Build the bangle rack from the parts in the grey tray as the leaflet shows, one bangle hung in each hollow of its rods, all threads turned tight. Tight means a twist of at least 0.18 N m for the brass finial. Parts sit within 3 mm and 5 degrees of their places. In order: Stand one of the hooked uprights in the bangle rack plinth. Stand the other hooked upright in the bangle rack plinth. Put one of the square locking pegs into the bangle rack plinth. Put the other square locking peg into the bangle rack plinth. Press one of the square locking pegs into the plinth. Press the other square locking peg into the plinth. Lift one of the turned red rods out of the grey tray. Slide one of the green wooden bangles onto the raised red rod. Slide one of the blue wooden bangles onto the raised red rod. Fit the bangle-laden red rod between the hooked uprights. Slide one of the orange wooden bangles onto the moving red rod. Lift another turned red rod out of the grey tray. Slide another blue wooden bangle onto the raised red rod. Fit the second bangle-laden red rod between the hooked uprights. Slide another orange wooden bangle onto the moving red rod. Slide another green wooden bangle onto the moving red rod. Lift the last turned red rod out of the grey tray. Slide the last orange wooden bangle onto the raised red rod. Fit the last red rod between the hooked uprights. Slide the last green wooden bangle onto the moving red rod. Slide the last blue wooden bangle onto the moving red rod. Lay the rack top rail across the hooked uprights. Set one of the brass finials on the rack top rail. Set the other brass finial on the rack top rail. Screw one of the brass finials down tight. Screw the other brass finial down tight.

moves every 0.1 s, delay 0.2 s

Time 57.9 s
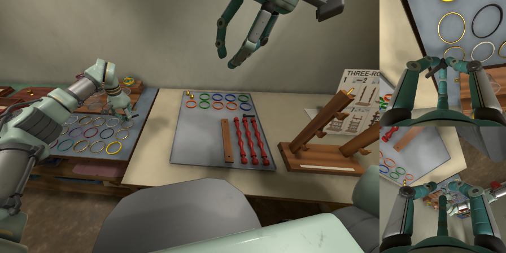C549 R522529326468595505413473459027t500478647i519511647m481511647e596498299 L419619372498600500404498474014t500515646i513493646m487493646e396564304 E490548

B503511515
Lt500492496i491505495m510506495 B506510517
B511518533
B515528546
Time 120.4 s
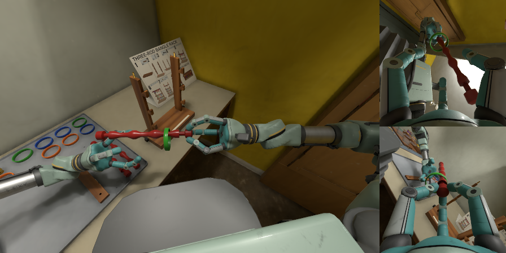C549 R501575311400497498499474597020t500482646i515509646m484509646e627565295 L450589307595469510484481597086t500551647i544475647m456475647e361574251 E490548

L456521502504521545500
L448520509501516549500
L441517515499509550500
L435511519498502549500
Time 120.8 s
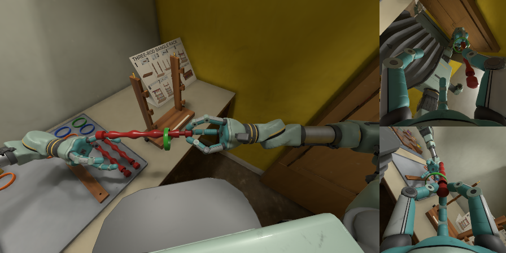C549 R501575311400497498499474597020t500482646i515509646m484509646e627565295 L434597305598514485518476595086t500551647i544475647m456475647e359562251 E490548

L432504521498496546500
L430496521497491543500e503465505
L430489521497487540500e504466505
L430482520498484537500e504468503
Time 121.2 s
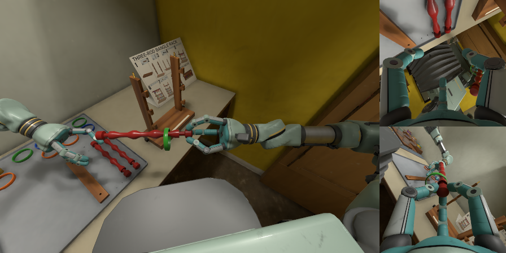C549 R501575311400497498499474597020t500482646i515509646m484509646e627565295 L410603312574565482529493595086t500551647i544475647m456475647e359550254 E490548

L431477517499482535500e504471502
L432472514500480533500
L434467511500479531500
L437464508501478529500
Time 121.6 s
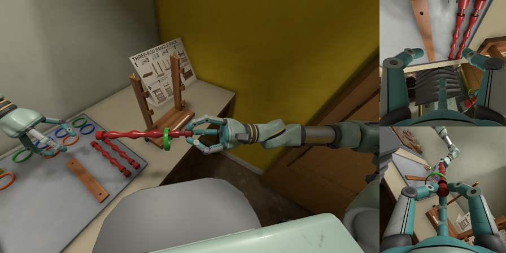C549 R501575311400497498499474597020t500482646i515509646m484509646e627565295 L384598319542590491509506599086t500551647i544475647m456475647e360540253 E490548

L442464507501479527500
L454470505502482521500
L468478504501487515500
L483487502501493509500
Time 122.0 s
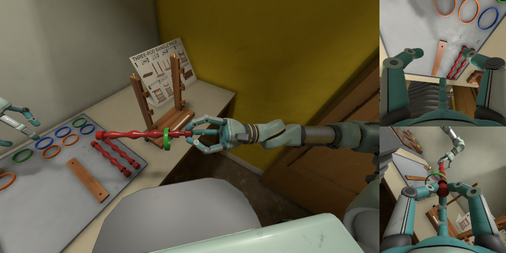C549 R501575311400497498499474597020t500482646i515509646m484509646e627565295 L361587322511599499480504598086t500551647i544475647m456475647e361531252 E490548

hold
hold
hold
hold
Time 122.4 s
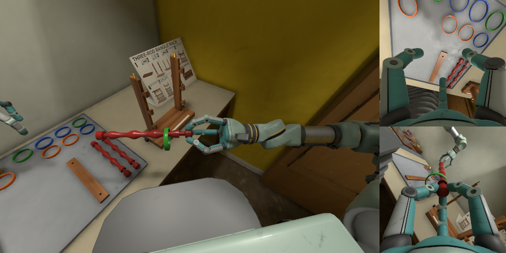C549 R501575311400497498499474597020t500482646i515509646m484509646e627565295 L354583323500600500471500596086t500551647i544475647m456475647e362528252 E490548

hold
Rm520488488
L502498499
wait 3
B500500499
L501499499 B497500490
B492500475
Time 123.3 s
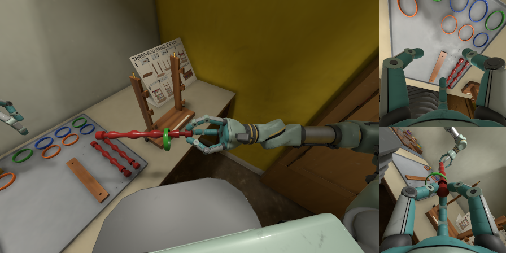C549 R501575311400497498499474597020t500482646i515509646m485509646e627565295 L354583323500600500472500596086t500551647i544475647m456475647e362528252 E490548

B489499465
B490499469
B494500483
B497502486
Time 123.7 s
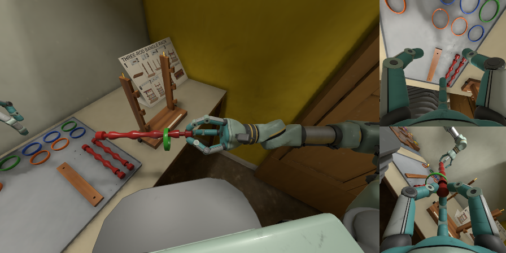C549 R501575311400497498499474597020t500482646i515509646m485509646e626565297 L355583322500600500472500596086t500551647i544475647m456475647e362528250 E490548

B498505476
B497508465
B497507469
B499504483
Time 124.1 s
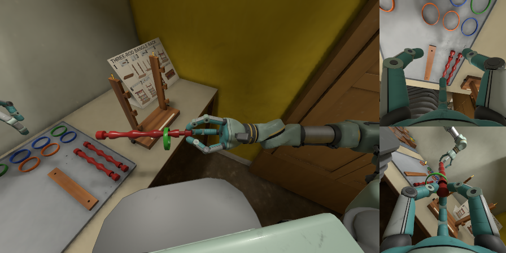C549 R501576311400497498499474597020t500482646i515509646m485509646e626565297 L354583323500600500472500596086t500551647i544475647m456475647e362528250 E490548

B500505486
B501510476
B501514466
B501513470
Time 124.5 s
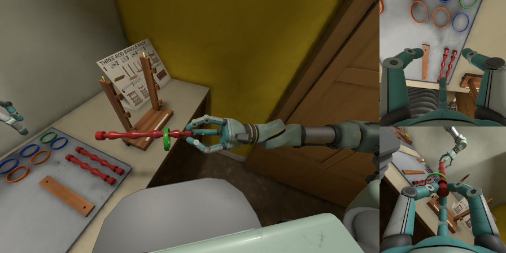C549 R501575311400497498499474597020t500482646i515509646m485509646e626565297 L354583323500600500472500596086t500551647i544475647m456475647e362528251 E490548

B501507484
hold
L504496499
hold
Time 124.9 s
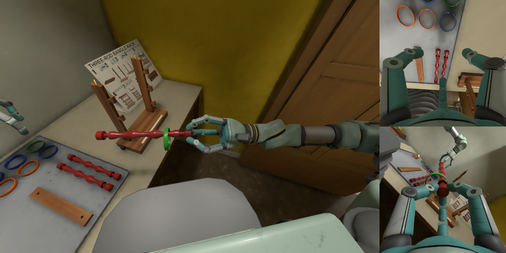C549 R501575311400497498499474597020t500482646i515509646m485509646e628565295 L355584323501600500472500596086t500551647i544475647m456475647e363528252 E490548

hold
hold
hold
hold
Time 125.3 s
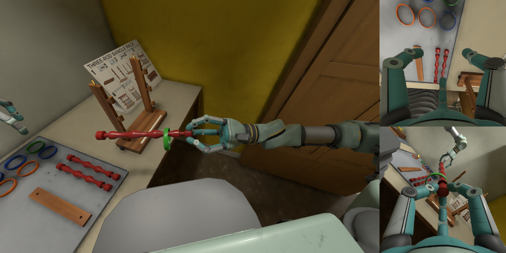C549 R501575311400497498499474597020t500482646i515509646m485509646e627565295 L354583323500600500472500596086t500551647i544475647m456475647e362528252 E490548

hold
hold
E503500
L501498499 E521500
E548500
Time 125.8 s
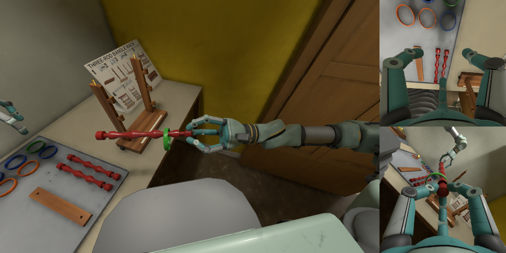C549 R501575311400497498499474597020t500482646i515509646m485509646e627565295 L354583323500600500472500596086t500551647i544475647m456475647e362528252 E490548

E573500
E581500
E566500
hold
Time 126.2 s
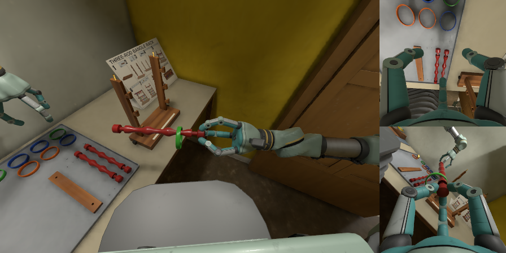C549 R513575310401497514514474596020t500482646i515509646m485509646e636565275 L370583344500600500487500599086t500551647i544475647m456475647e367528273 E499548

hold
hold
hold
hold
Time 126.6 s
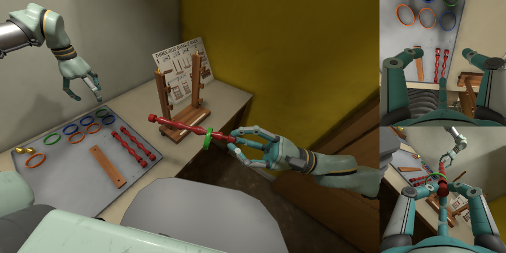C549 R531575305407497535535474590020t500482646i515509646m485509646e642565244 L399583370500600500509500600086t500551647i544475647m456475647e380528302 E512548

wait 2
L498506501t500495500i496502500m504502500
L496516505
R500499499501500501500 L491533511i496502500m504502500
L488546516t500496499i495503499m505503499
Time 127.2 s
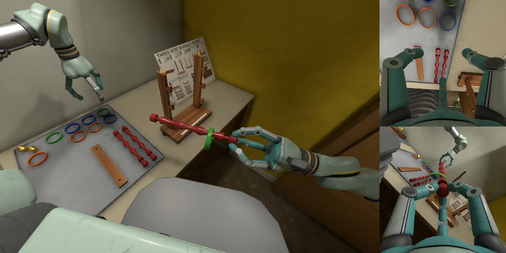C549 R531575305407497536536474590020t500482646i515509646m485509646e642565243 L400583371500600500510500600084t500550647i543475647m456475647e380528302 E512548

L484558519t500499500i499500500m501500500
L483562521
L483562521i501499500m499499500
L484558519
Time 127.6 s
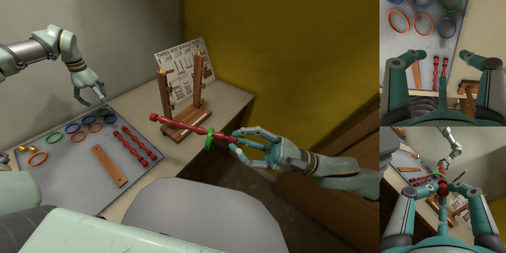C549 R531575305407496536536474590020t500482646i515509646m485509646e642565243 L396599376500600500510500600073t500545646i538478646m461478646e382535307 E512548

L488545515
L492531510
L496515505
R501499498
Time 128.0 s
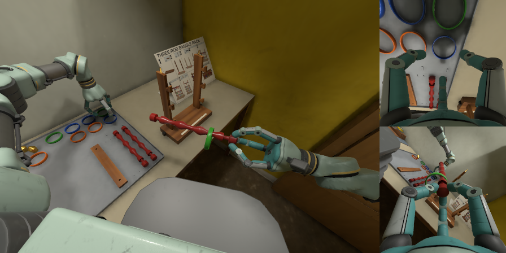C549 R531575305407496536536474590020t500482646i515509646m485509646e642565242 L390620383500600499510501600075t500545647i539477646m461477647e388546314 E512548

hold
hold
hold
Ri478489486 L501504499
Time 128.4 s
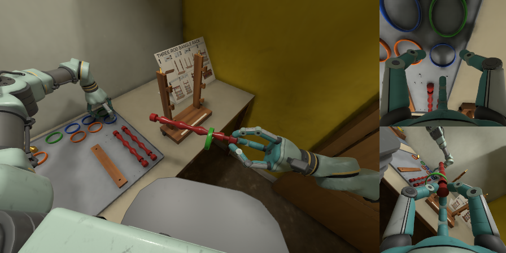C549 R531575304407496536536474590020t500482646i515509646m485509646e642565242 L389624385500600500510500600075t500545647i539477646m460477647e389549316 E512548

L501509498500501501500
L501515498
L500517499
L500515499
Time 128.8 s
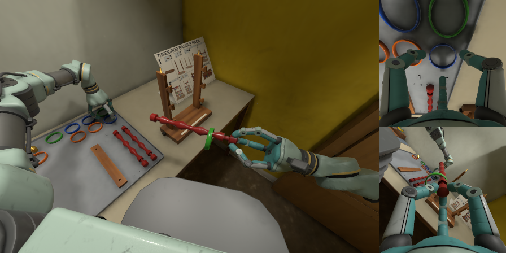C549 R531576305407496536536474590020t500482646i515509646m484509646e642565242 L389627385500600500510500599075t500545647i539477646m460477647e390550316 E512548

L500512499
hold
hold
hold
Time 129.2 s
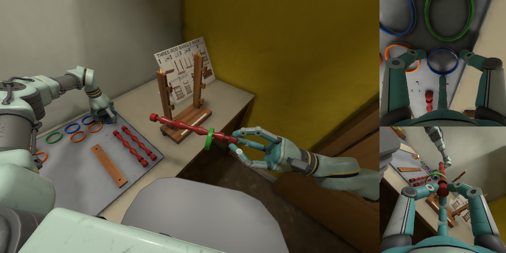C549 R531576305407496536536474590020t500482646i515509646m484509646e642565242 L389632385499600500511500599075t500545647i539477646m460477647e391553317 E512548

Lt500496500i497502500m503502500
Lt500495500i496503500m504503500
Lt500495500m504503500
Lt500495500i496502500m504502500
Lt500495500i496502500m504502500
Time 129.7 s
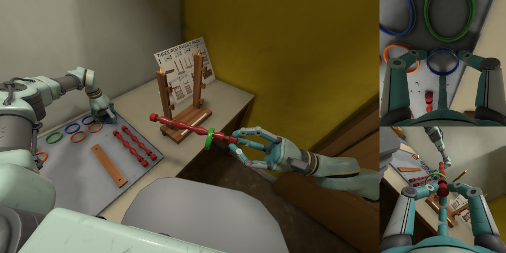C549 R531576305407496536536474590020t500482646i515509646m484509646e642565242 L389633385499600500511500599068t500542647i537479646m463479647e391554317 E512548

Lt500499500i499501500m501501500
Lt500496499i495503499m506504499
Lt500492498i490506498m510506498
L501498498t500490497i488507497m512507497
L501492498
L501483498501500499500
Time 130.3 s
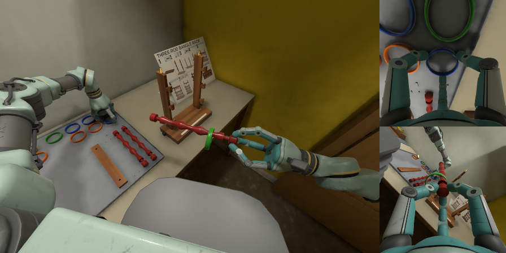C549 R531576305407496536536474590020t500482646i515509646m484509646e642565242 L389633385499600500511500599063t500539647i534480646m465480647e391554317 E512548

L505471495501500495500t500492498
L511462489500500490500
L523458479501500479500
L533458470501501469500
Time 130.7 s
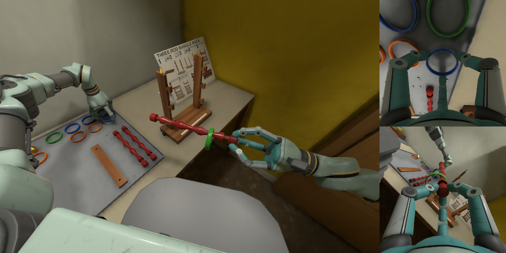C549 R531576304407496536536474590020t500482646i515509646m484509646e642565242 L390626384503600501510499599063t500538646i534480646m465480647e389551315 E512548

L542461462501501460500
L547463457501501454500
L550464455501501452500
L551465455502501451500
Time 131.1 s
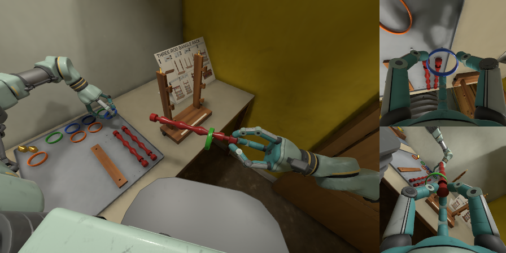C549 R531576305407496536536474590020t500482646i515509646m484509646e642565243 L403612374540592502510494599063t500538646i534480646m465480647e378548305 E512548

L551465456502501451500
L552465455501501451500
L552465455501501451500
L553466456501500451500
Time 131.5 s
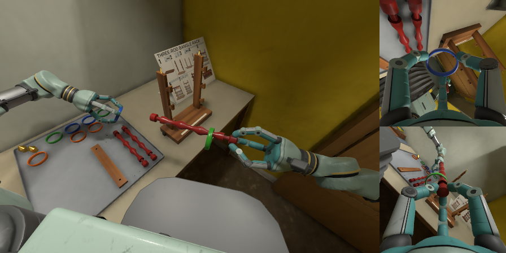C549 R531576305407496536536474590020t500482646i515509646m484509646e642565243 L422599359584554502506487599063t500538646i534480646m465480647e368553289 E512548

Ri479488486 L553467456501500451500
L554468458501500453500e501512501
L551472461501500459500e505513509
L548478467500499467500e508514515
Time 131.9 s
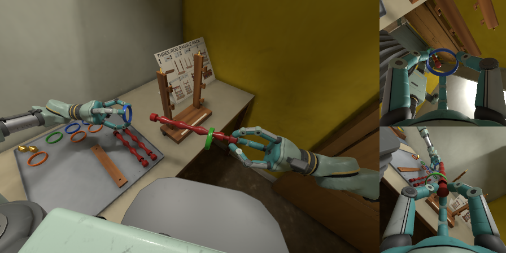C549 R531576305407496536536474590020t500482646i515509646m484509646e642565243 L442586343600498501499484599063t500538646i534480646m465480647e364558281 E512548

L538486475500499479500
L527492484500500489500
L515496491
hold
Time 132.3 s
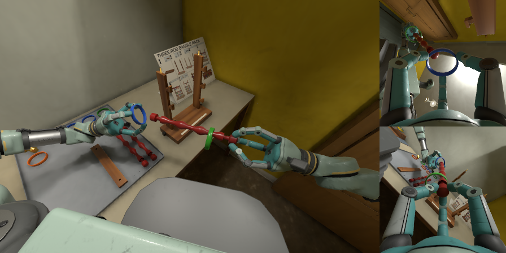C549 R531576305407496536536474590020t500482646i515509646m484509646e642565243 L457578332592462502492486599063t500538646i534480646m465480647e365562284 E512548

hold
L500499499
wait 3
L508499496
L517499493i488505497m511507497
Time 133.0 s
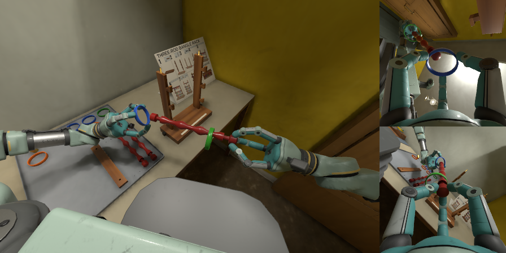C549 R531576305407496536536474590020t500482646i515509646m484509646e642565243 L459577331592460501492486599063t500538646i534480646m465480647e366563285 E512548

L531499488
L541499484
L549499481500499499500
L552499480
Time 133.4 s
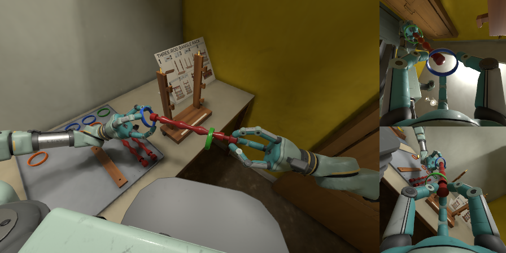C549 R531576305407496536536474590020t500482646i515509646m484509646e642565243 L466578328592460501492486599063t500538646i534480646m465480647e367564287 E512548

L552500480500500500500e520517526
L550500481500502501500e523516528
L546501483501506502500e525513530
L540502486501511503500
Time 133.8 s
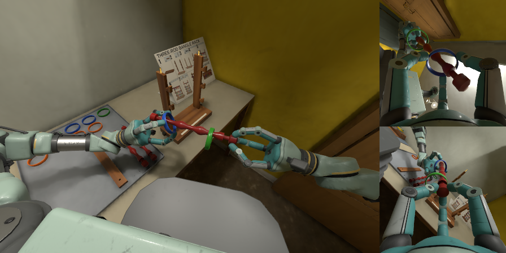C549 R531576305407496536536474590020t500482646i515509646m484509646e642565243 L485578322591459502492486599063t500538646i534480646m465480647e372570294 E512548

L531504490501515504500
L523506494501517504500
L514506496501513503500i490506498m512507497
L507505498501508502500
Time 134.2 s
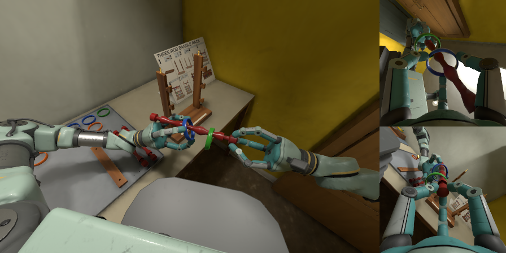C549 R531576305407496536536474590020t500482646i515509646m484509646e642565243 L498579317592462489506485599063t500538646i534480646m465480647e381574304 E512548

L502504498
L500502499500501500500
L499501499
hold
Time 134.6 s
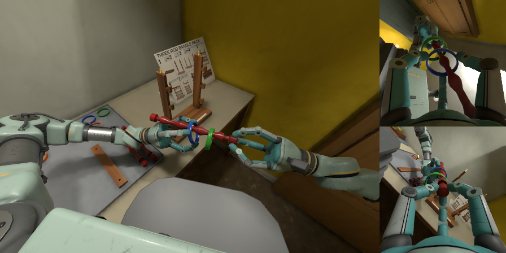C549 R531576305407496536536474590020t500482646i515509646m484509646e642565243 L501581316591464479516484597063t500538646i534480646m465480647e386573310 E512548

hold
L500499499
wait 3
L499499499
hold
hold
Lt500496500i494503499m506503499
Lt500499500i499500500m501500500
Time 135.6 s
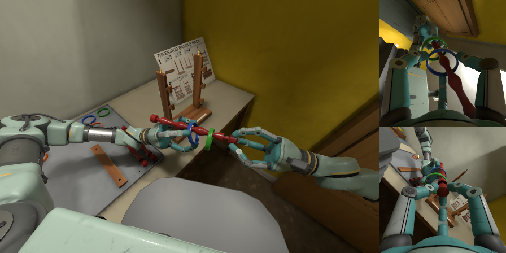C549 R531576305407496536536474590020t500482646i515509646m484509646e642565243 L501582316591464479516484598063t500538646i534480646m465480647e386574310 E512548

Lt500501500i501499500m499499500
Lt500502500i502499500m498499500
Li502499500
hold
hold
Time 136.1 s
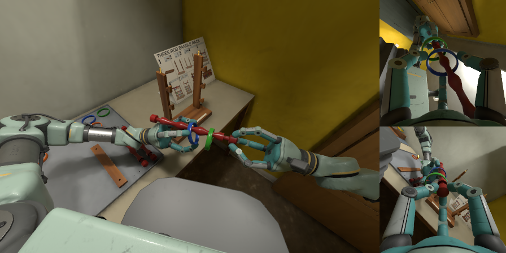C549 R531576305407496536536474590020t500482646i515509646m484509646e642565243 L501582316591464480516484598067t500540647i536479646m463479647e386574309 E512548

hold
Lt500501500
Lt500504500i502499500m498499500
hold
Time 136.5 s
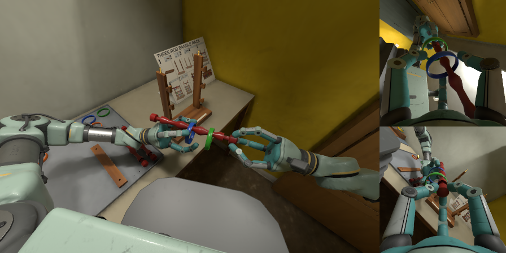C549 R531576305407496536536474590020t500482646i515509646m484509646e642565243 L501582316591464480516484598069t500541647i537478646m463479647e386574309 E512548

hold
hold
Li501500500
hold
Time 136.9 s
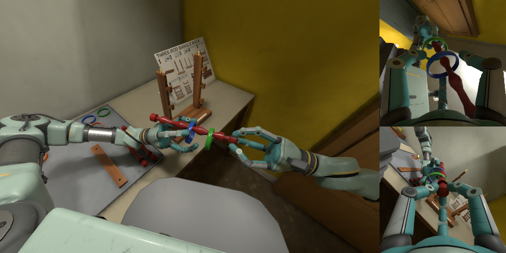C549 R531576305407496536536474590020t500482646i515509646m484509646e642565243 L501582316591464480516484598073t500545647i538477646m461478647e386574309 E512548

hold
hold
L499500499t500505500i504498500m496497500
L499501499t500506500i505497500m495497500
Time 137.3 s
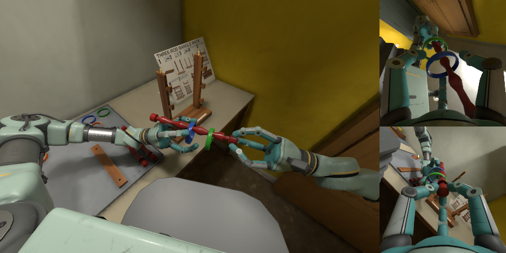C549 R531576305407496536536474590020t500482646i515509646m484509646e642565243 L501582316591464480516484598074t500545647i539478646m461478647e386574309 E512548

L496503500
L490504501
L478506505
L464508509e485492487
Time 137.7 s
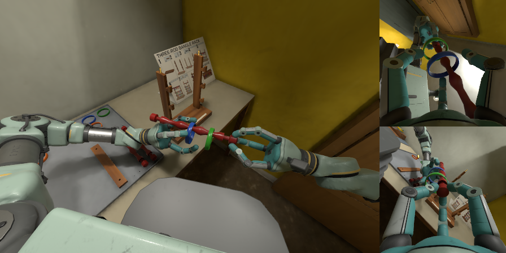C549 R531576305407496536536474590020t500482646i515509646m484509646e642565243 L500583316591464480516484598084t500550647i543475646m457475647e386574309 E512548

L450509513e480488482
L439510515501500502500e477485478
L432509514503501506500i501500500
L428509511506502513500
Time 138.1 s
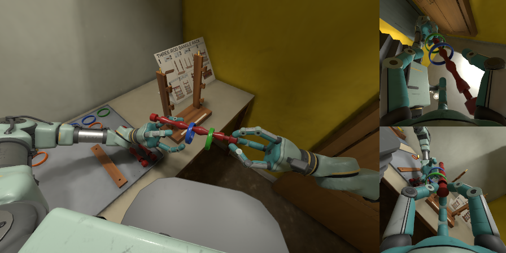C549 R531576305407496536536474590020t500482646i515509646m484509646e642565243 L487586320591464480516484598085t500551647i543475646m456475647e381572305 E512548

L426507507510504521500
L425507503513505528500
L425506500515505532500
L425506499515505534500
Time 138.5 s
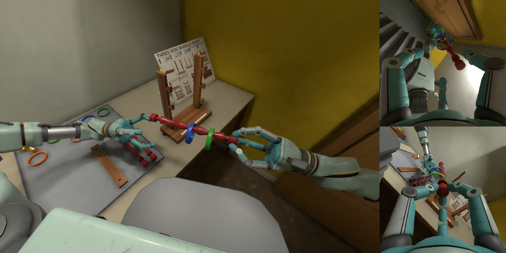C549 R531576305407496536536474590020t500482646i515509646m484509646e642565243 L461590324595483475522480595085t500551647i544475646m456475647e371563293 E512548

L426505499516506535500
L426505499516506536500
L427505499516506536500
L427506498516506535500
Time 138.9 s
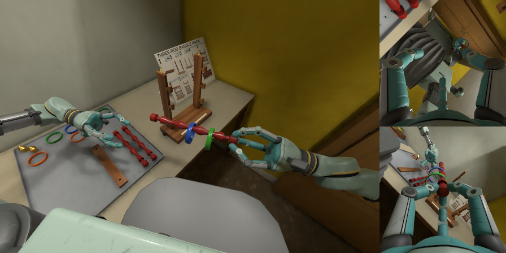C549 R531576305407496536536474590020t500482646i515509646m484509646e642565243 L434594324591528470537474589085t500551647i544475646m456475647e363555279 E512548

L428506498516506535500
L428506498516506536500
L429506498516506536500
L429506498517506536500e496500481
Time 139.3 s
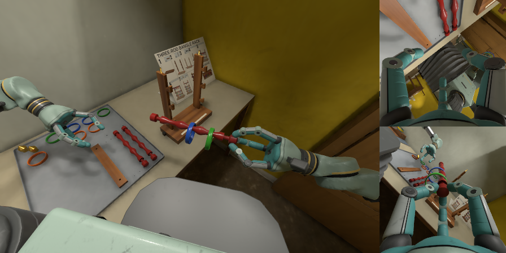C549 R531576305407496536536474590020t500482646i515509646m484509646e642565243 L407598324569568474553478582085t500551647i544475646m456475647e360552270 E512548

Re499501501 L429507497517507536500e496503479
L429508497516506535500
L431512498514506531500
L432518498512505526500
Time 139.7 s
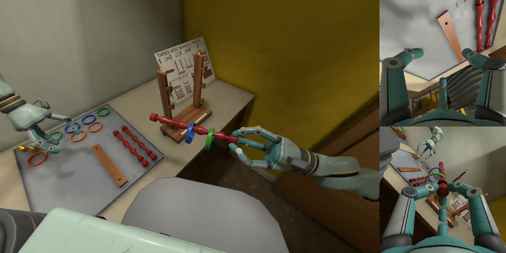C549 R531575305407496536536474590020t500482646i515509646m484509646e642565243 L380602323531594487565488575085t500551647i544475646m456475647e358552262 E512548

L434526499508504518500
L436533499505502511500
L440538499502501505500e501505505
L446537499e502507511
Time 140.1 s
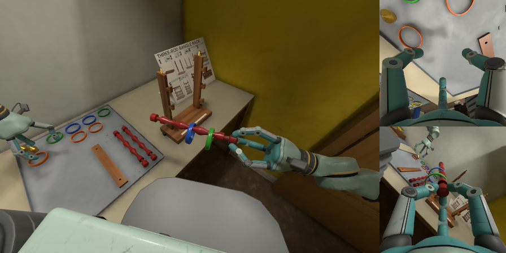C549 R531576305407496536536474590020t500482646i515509646m484509646e642566243 L355610324503600499571498570085t500551647i544475646m456475647e357553254 E512548

L457530499e502506512
L470520499e501501512
L484510499
hold
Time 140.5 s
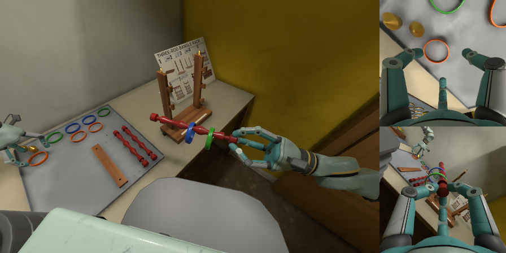C549 R531576305407496536536474590020t500482646i515509646m484509646e643566243 L336623323501600500571499570085t500551647i544475646m456475647e357555256 E512548

hold
hold
L501498499
hold
hold
